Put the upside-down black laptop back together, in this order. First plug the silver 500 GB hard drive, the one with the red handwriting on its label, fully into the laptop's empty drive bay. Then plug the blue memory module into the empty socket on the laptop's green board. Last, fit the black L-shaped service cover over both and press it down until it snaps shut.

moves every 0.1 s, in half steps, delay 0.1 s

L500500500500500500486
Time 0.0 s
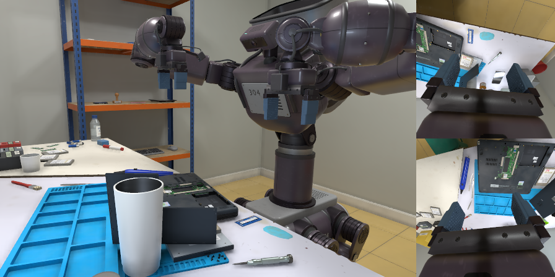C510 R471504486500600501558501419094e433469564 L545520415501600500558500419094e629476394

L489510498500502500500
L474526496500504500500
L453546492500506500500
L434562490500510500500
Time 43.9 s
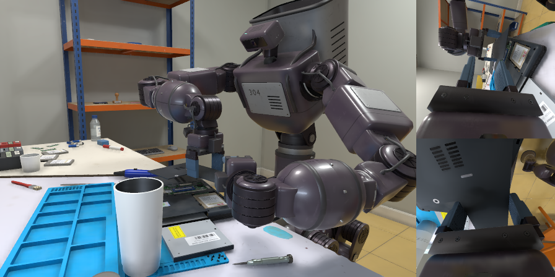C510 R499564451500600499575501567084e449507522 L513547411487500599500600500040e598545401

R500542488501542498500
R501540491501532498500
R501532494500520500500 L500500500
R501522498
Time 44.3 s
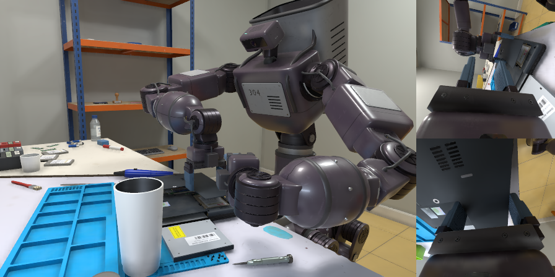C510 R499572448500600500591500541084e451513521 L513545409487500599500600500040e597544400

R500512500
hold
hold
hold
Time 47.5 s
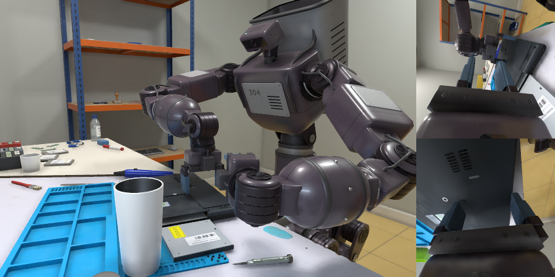C510 R496574450500600500592500539090e450514523 L513546409487500599500600500040e597544400

R459508521501500498500
R475510513
R491508504
hold
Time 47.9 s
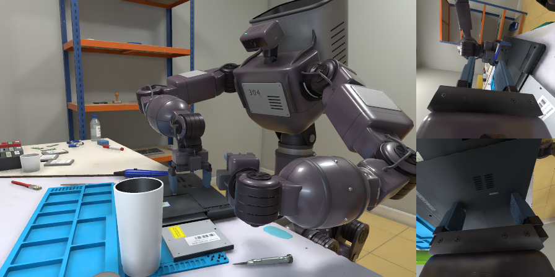C510 R487575455500600501592499539090e446515530 L513546409487500599500600500040e597544400

hold
hold
R500504500
R500508500
R500512500
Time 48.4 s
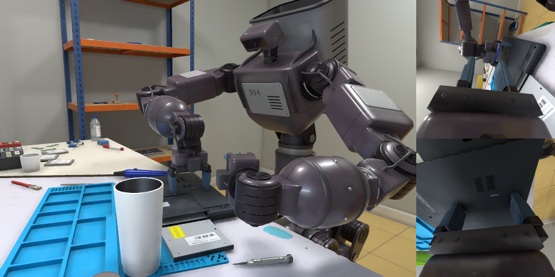C510 R487576455500600501592500539090e446515530 L513545409487500599500600500040e597544400

R500518500
R499524502
R499530502
R499532502
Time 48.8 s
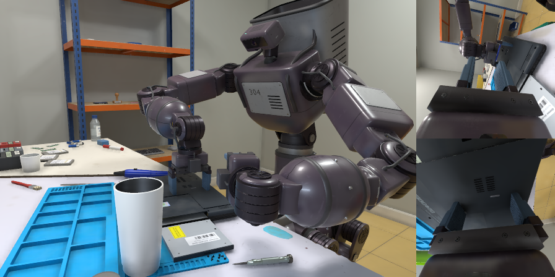C510 R487577455500600500592500539090e446515530 L513545409487500599500600500040e597543400

R499536502
hold
hold
hold
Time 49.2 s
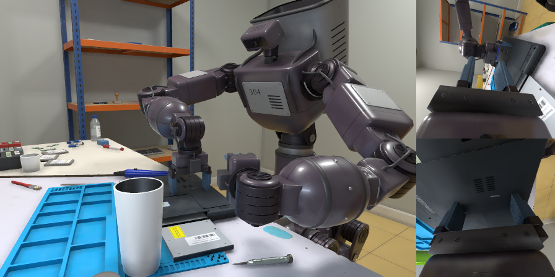C510 R487577455500600500592500539090e446516530 L513546410487500599500600500040e597544400

hold
R499520502
R499500502e497492501
R500470504e492474502
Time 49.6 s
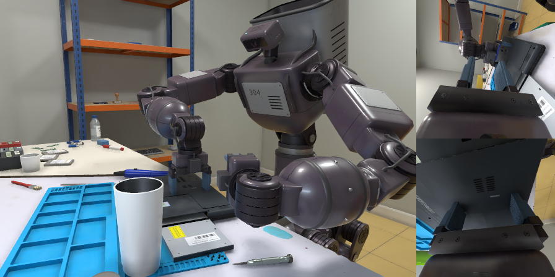C510 R487577455500600501592500539090e446515529 L513546409487500599501600500040e597544400

R497436512
R492418528
R487424548
R483432562
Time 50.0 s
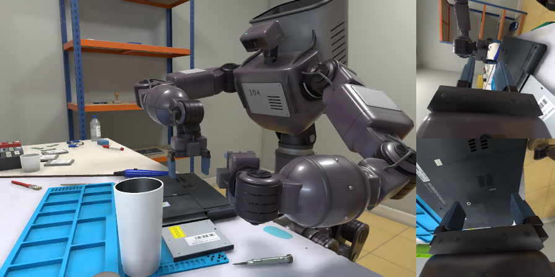C510 R486564459500600501592500539090e443509532 L513545409487500599500600500040e597543400

R483434565
R487444555
R489460540
R495482520
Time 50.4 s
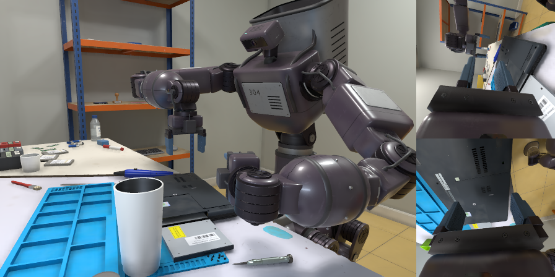C510 R483551471500600500592500539090e436501543 L513545409487500599500600500040e597543400

R499496506
hold
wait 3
R500504500
hold
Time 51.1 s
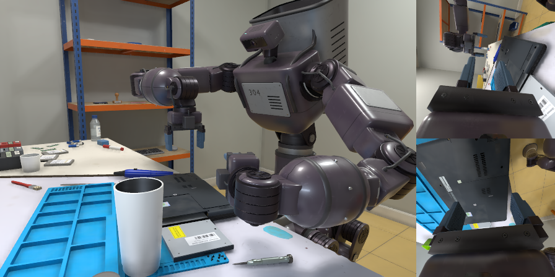C510 R482549473500600501592500539090e435500546 L513545409487500599500600500040e597544400

R500504500
hold
hold
hold
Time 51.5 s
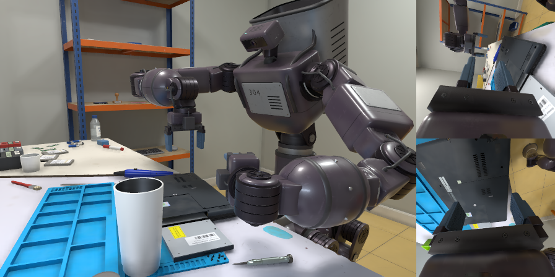C510 R482550473500600501592500539090e435500546 L513545409487500599500600500040e597544400

hold
hold
hold
hold
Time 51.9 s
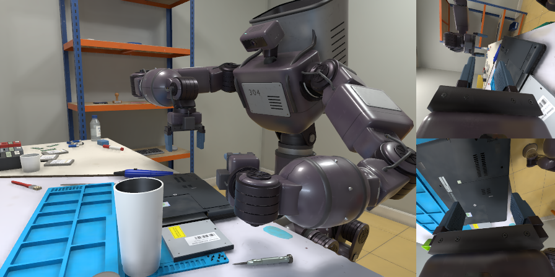C510 R482550473500600501592499539090e435500546 L513545409487500599500600500040e597544400

hold
hold
hold
hold
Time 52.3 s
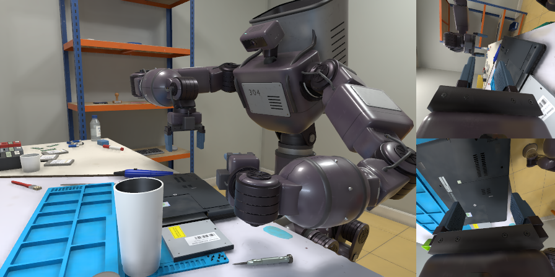C510 R482550473500600501592499539090e435500546 L513545409487500599500600500040e597544400

done
